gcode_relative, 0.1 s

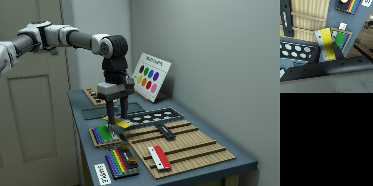R 604 29 64, 1 -1 -100, -88 -48 0, 41. Base. Camera 460 -749 407, 26 91 -31, 96 -28 -2

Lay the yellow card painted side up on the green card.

G91 G1 X-9.2 Y1.4 Z-1.7 A0.0 B-0.1 C-6.5 S33.2
